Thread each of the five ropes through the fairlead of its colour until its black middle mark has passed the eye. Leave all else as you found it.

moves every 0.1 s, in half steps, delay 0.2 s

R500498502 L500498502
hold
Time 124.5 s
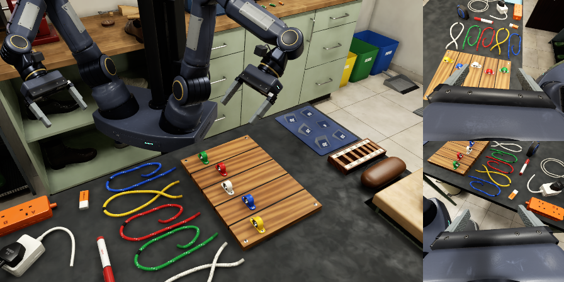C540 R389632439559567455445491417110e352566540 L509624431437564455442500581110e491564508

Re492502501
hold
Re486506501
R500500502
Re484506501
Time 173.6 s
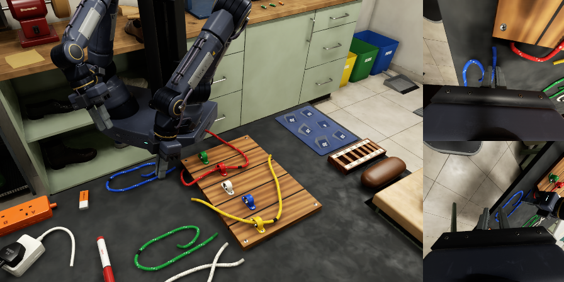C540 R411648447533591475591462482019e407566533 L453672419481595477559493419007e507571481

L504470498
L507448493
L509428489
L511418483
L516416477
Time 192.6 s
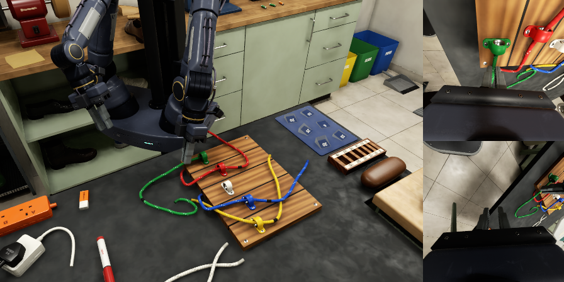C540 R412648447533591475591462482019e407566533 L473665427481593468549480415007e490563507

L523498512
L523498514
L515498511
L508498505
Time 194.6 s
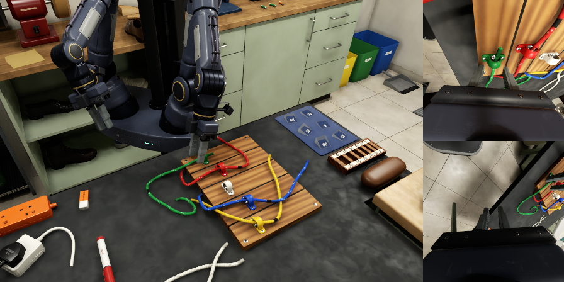C540 R412648447533591475591462482019e407566533 L480665430481593468549480415043e487563511

L536494521508500501500
L534504521508498501500
L527512516508498501500
L517514511
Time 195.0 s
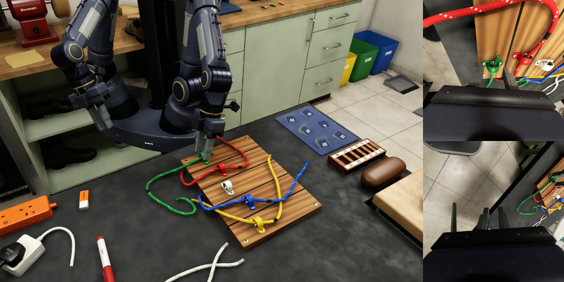C540 R412648447533591475591462482019e407566533 L485664433480594473549485414043e486563512

L508510505
L500504504502500500500
hold
L498500500
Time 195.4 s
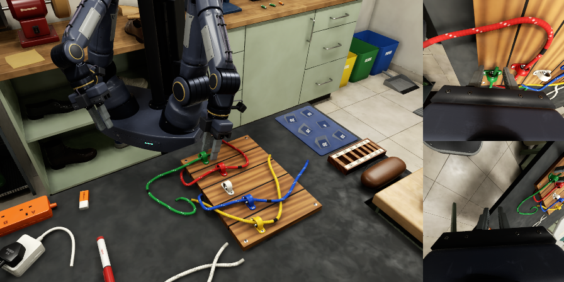C540 R412648447533591475591462482019e407566533 L489666435480595476550489414043e487563510

hold
hold
L500498502
hold
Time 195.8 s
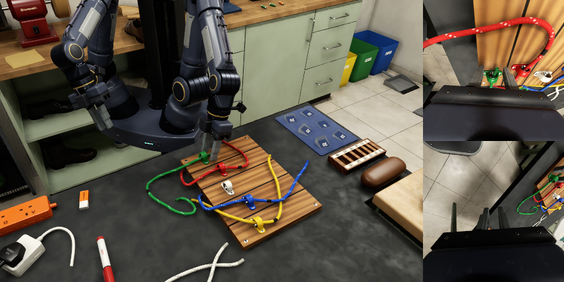C540 R412648447533591475591462482019e407566533 L489667435479595477550490414043e488563509

L500498502500500500460
L498498502500500500460
L498498502498500500460
hold
L500498502500500500464
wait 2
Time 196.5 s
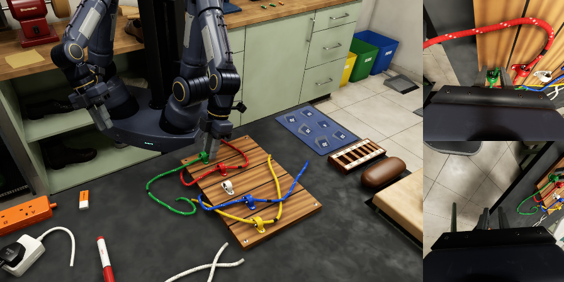C540 R412648447533591475591462482019e407566533 L489667435479595476549489414029e488563510

hold
L506496505500500498500
L521488514499500494500
L542480526501498492500
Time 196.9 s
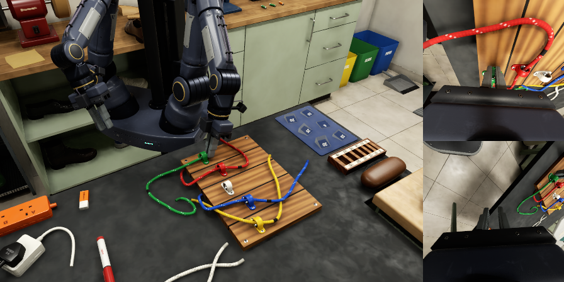C540 R412648447533591475591462482019e407566533 L490667435479595477549489414007e488563509

L559478537501498490500
L572482544503498484500
L578488547504498476500e459498518
L581492549506496471500
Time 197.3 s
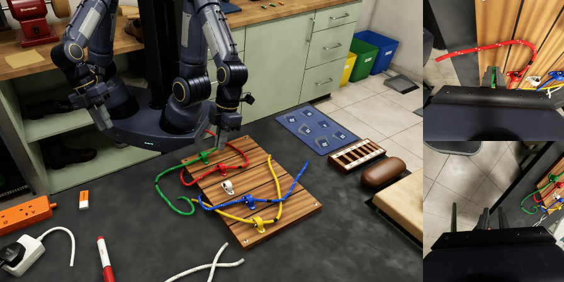C540 R412648447533591475591462482019e407566533 L498664440484596477550487414007e483563514

L585494551505496469500
L587496551505496469500
L587496551506496471500
L582500549506496473500
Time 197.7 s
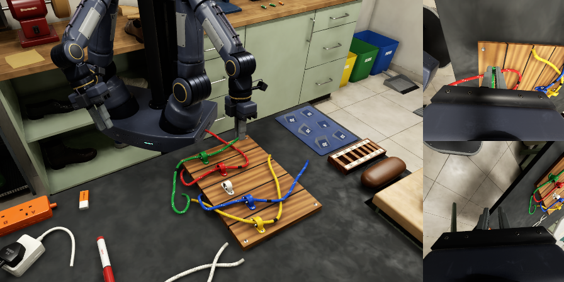C540 R412648447533591475591462482019e407566533 L517662451505598480548480415007e476563517

L578506545504496476500
L574514544502498480500e502496476
L568522540503498484500e514496471
L557524535503498488500
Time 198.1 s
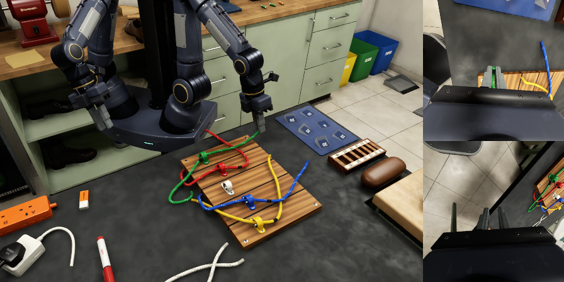C540 R412648447533591475591462482019e407566533 L532662459521596483547475415007e473563516

L547522528501498492500
L532516521501500494500
L515508511
L502500504500500498500
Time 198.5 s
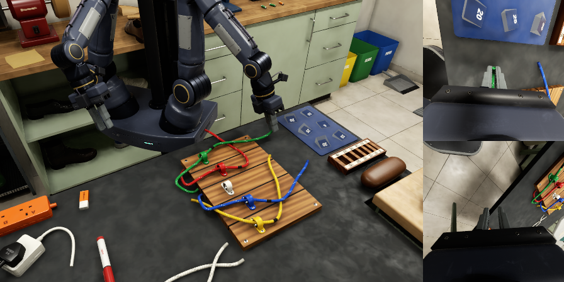C540 R412648447533591475591462482019e407566533 L545667466530594485545472415007e477562510

hold
hold
hold
L500500502500500500513
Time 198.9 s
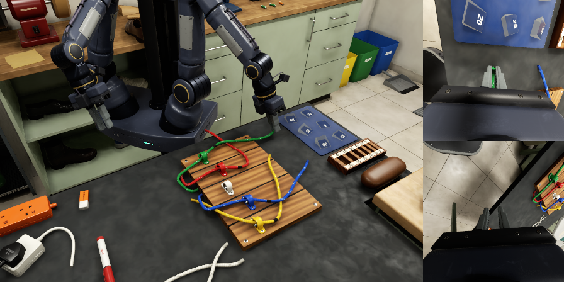C540 R412648447533591475591462482019e407566533 L547668468531594485545471415007e479562509

hold
hold
hold
hold
hold
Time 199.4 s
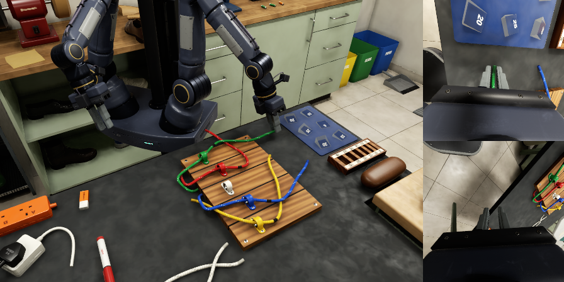C540 R412648447533591475591462482019e407566533 L547668468531594485545471415019e479562509

L498486498
L496464496
L491442487
L486424473
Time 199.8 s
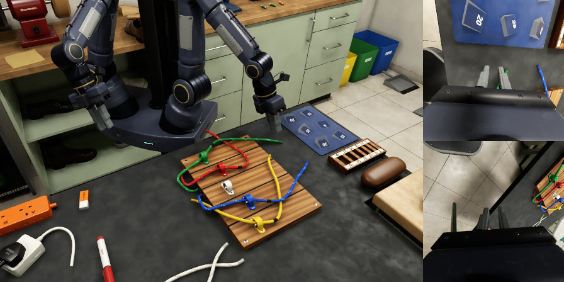C540 R412648447533591475591462482019e407566533 L547666467531594485545471415020e478562510

L478430452498496504500
L466454429495488508500e499498488
L458480411493484513500e518496472
L453492400493484515500e533498465
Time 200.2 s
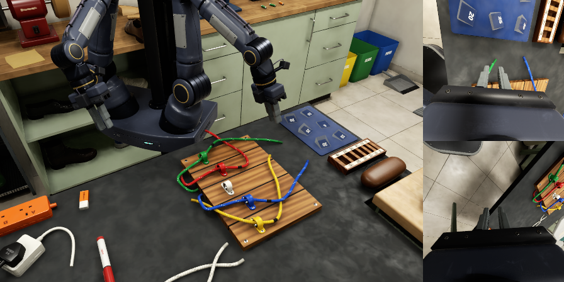C540 R412648447533591475591462482019e407566533 L543653460530594485547471416020e472562515

L453498400493486515500
L453498400493484513500
L453498398493484513500
L451498398493484513500
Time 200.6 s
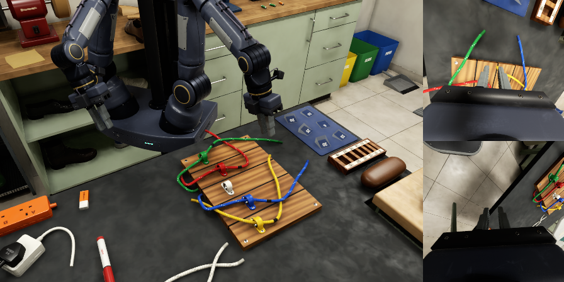C540 R412648447533591475591462482019e407566533 L534651439523596483559473424020e478562508

L451498398493484513500
L451498398493484513500
L451498398491486513500
L451498400491486513500
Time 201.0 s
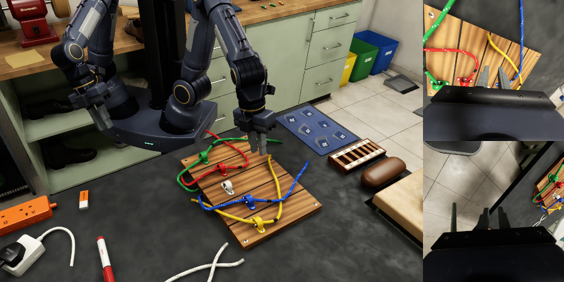C540 R412648447533591475591462482019e407566533 L525651420517597482568475431020e492564499

L451496400493484513500
L451496398493484513500
L453498400493484513500e553552419
L451498398493484513500
